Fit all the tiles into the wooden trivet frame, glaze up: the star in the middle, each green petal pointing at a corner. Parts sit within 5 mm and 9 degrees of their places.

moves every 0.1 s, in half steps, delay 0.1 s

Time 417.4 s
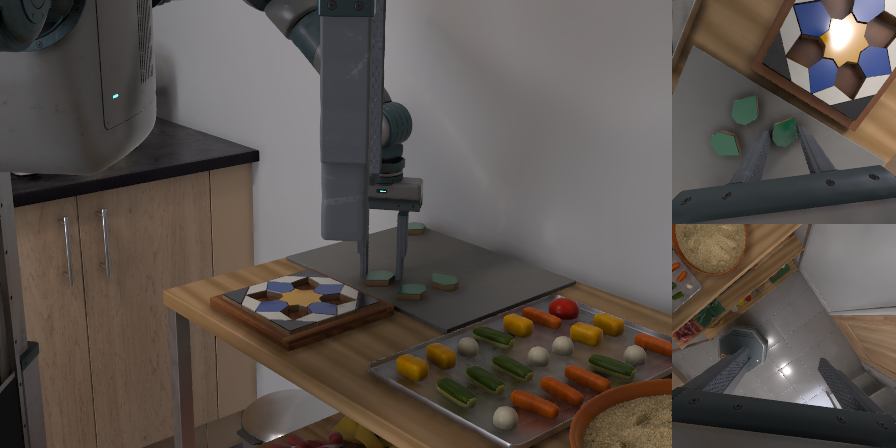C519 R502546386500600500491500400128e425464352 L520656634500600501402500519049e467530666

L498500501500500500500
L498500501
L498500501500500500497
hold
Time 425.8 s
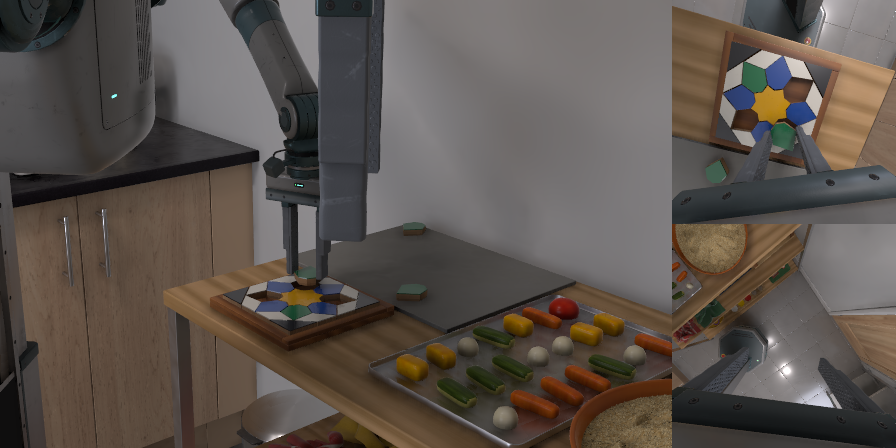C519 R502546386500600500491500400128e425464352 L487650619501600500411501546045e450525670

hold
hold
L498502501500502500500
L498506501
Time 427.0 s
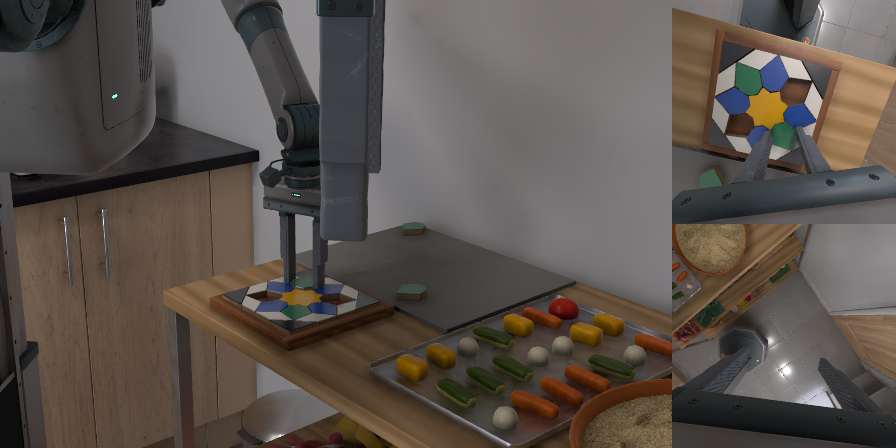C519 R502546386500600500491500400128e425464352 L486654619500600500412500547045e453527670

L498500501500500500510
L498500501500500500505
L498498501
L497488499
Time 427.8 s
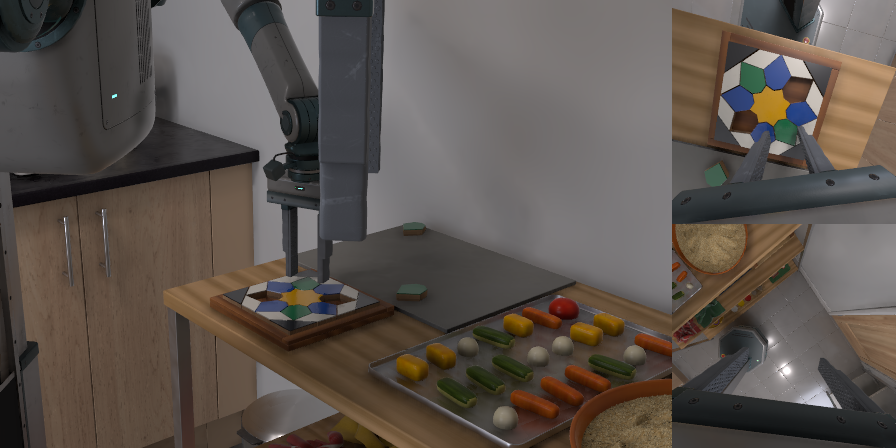C519 R502546386500600500491500400128e425464352 L489650619500600500412500548050e452526670

L648494499500510500503
L674506498500510500500
L674512498502510499500
L636512498502508499500
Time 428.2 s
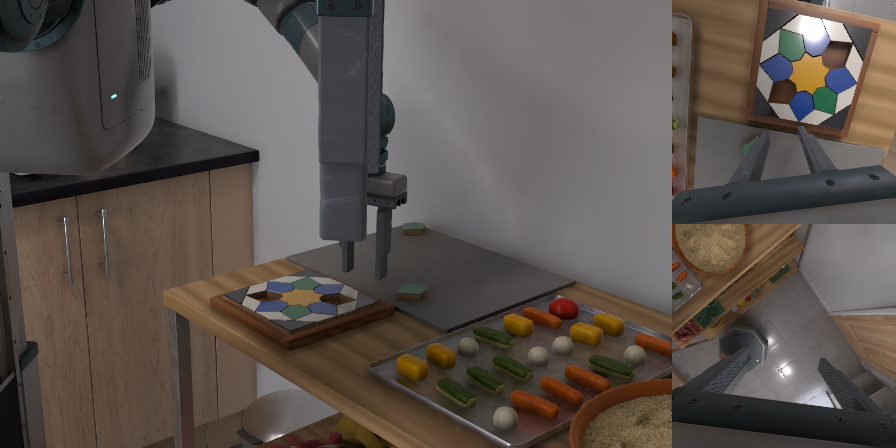C519 R502546386500600500491500400128e425464352 L516650619500600500415500553053e465528667

L592510498
L544504499
L515500499
hold
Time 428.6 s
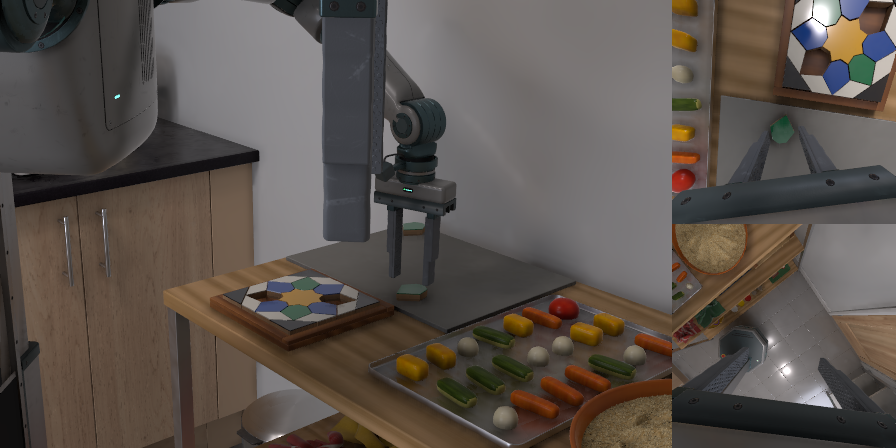C519 R502546386500600500491500400128e425464352 L532651619499600500416499555053e479532661

hold
L500500500
L500502500
L500512500
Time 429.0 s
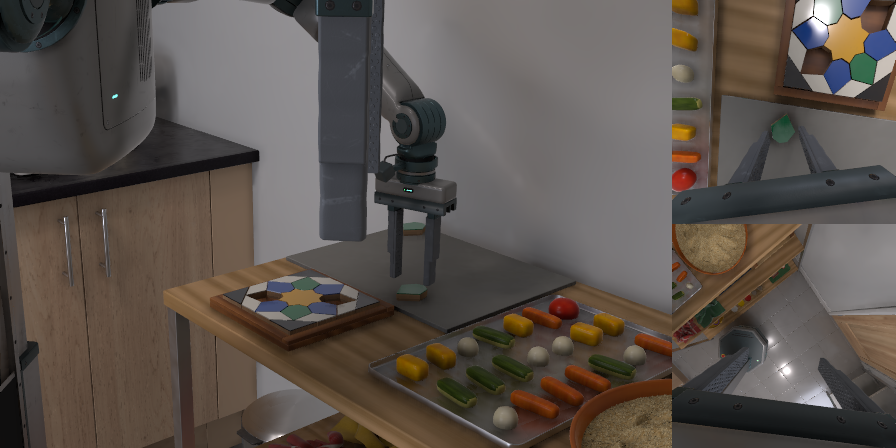C519 R502546386500600500491500400128e425464352 L532652619500600500416500555053e479532661

L497522499
L497524499
L498518501
L500510500499502498500
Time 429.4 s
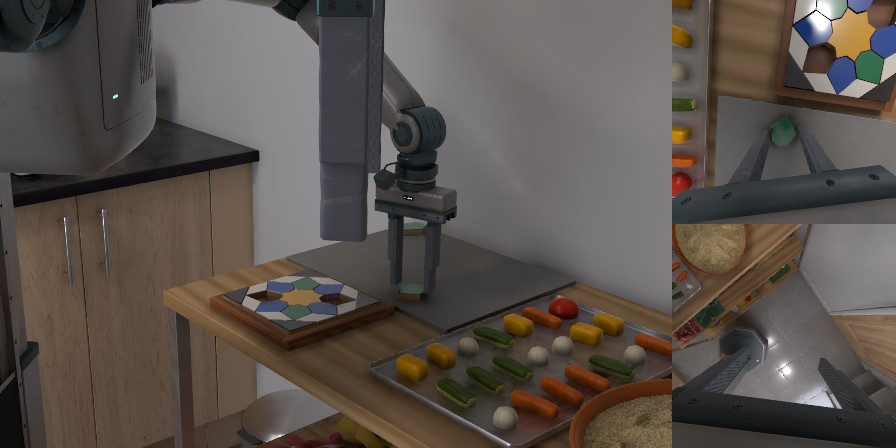C519 R502546386500600500491500400128e425464352 L532655619500600500416500555053e481533660

L499504498499502498489
hold
L497498499500500500500
hold
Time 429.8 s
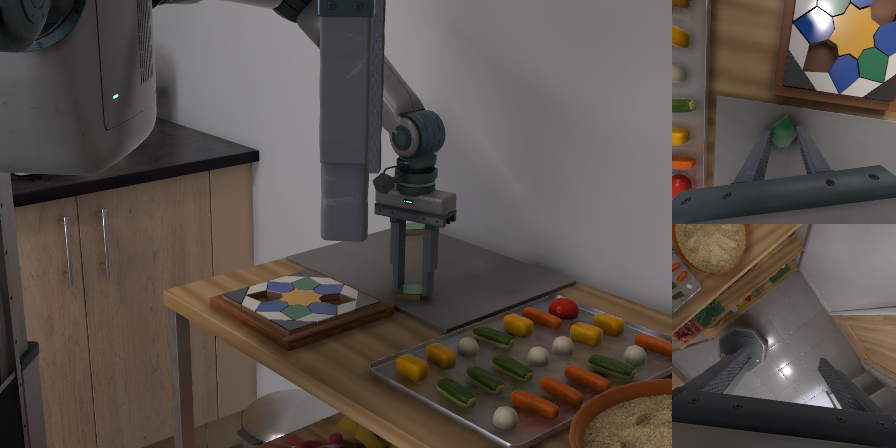C519 R502546386500600500491500400128e425464352 L532656619501600500417500556045e481534660

L498498501
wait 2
L498478501
L496460500500496500500
L488450494500478500500
L475456490500454500500e481480511
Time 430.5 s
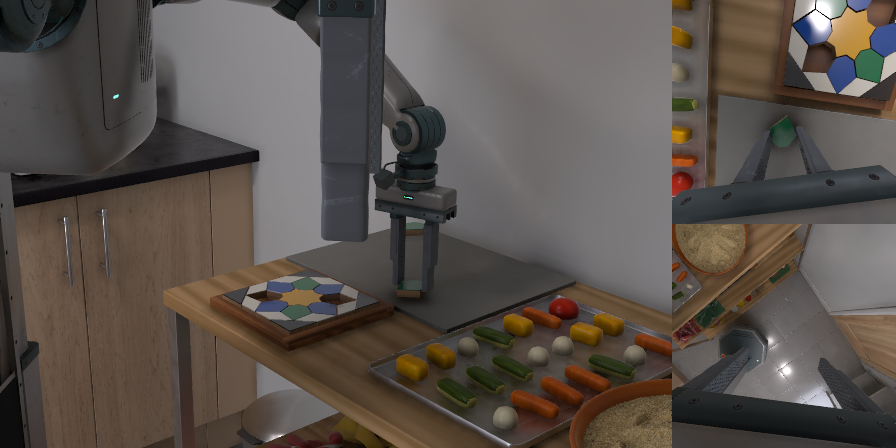C519 R502546386500600500491500400128e425464352 L532653619501600500417500555045e480533661

L461470483498424501500
L452484478498402501500
L446496475498388501500
L443500474500384500500
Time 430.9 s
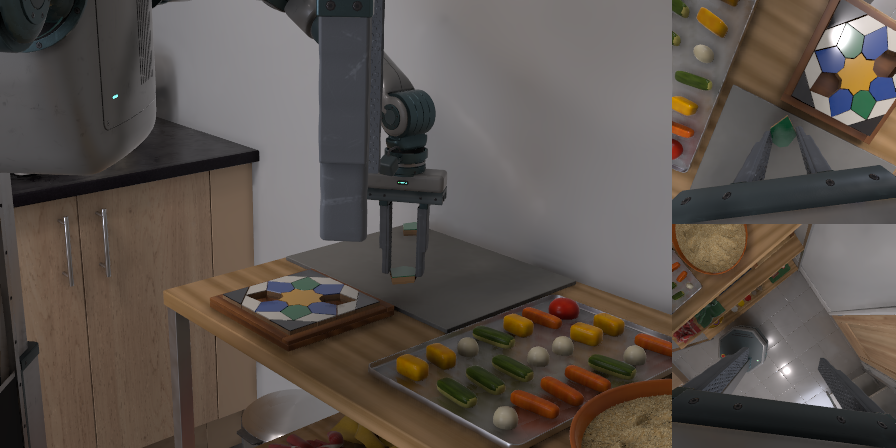C519 R502546386500600500491500400128e425464352 L527648616501600500402501518045e475530663

L443498474500382500500
L443498474499382503500
L443498474499382503500e485504505
L444500476498382501500e488500503
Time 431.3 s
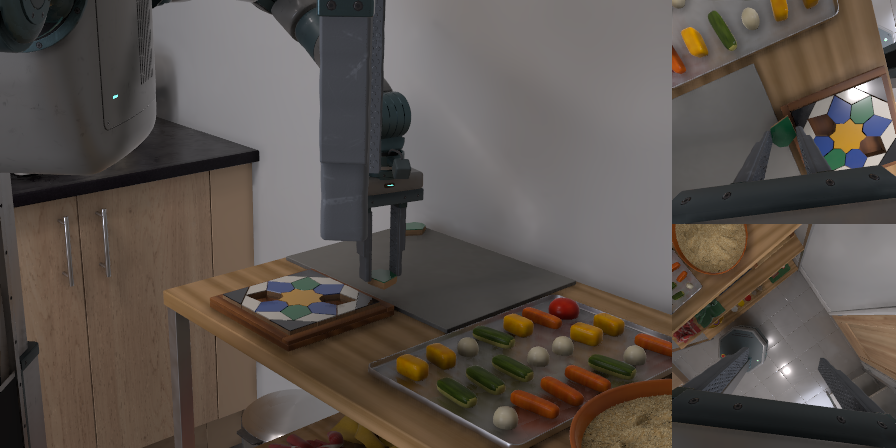C519 R502546386500600500491500400128e425464352 L517648612500600500414500448045e471532665

L444502476500382500500
L446504475500384500500
L446506475500390500500
L451508477498398501500
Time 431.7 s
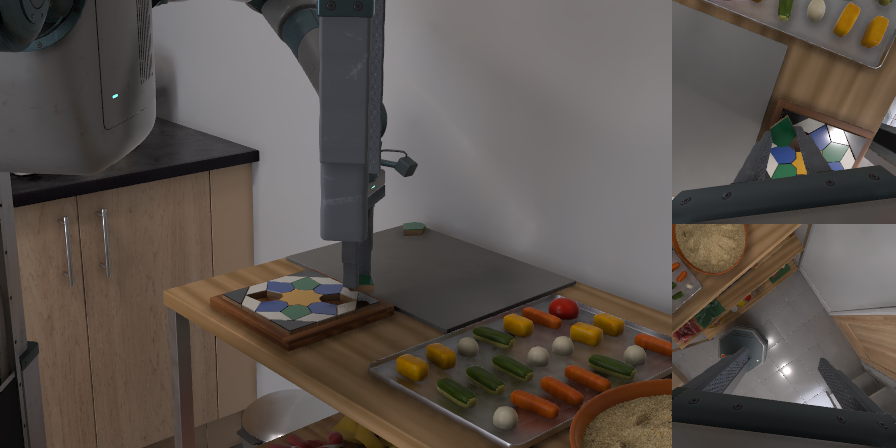C519 R502546386500600500491500400128e425464352 L507648607500600500471500404045e468532665

L461508483498418501500
L473508489498442501500
L483504492500468500500
L492502497500486500500
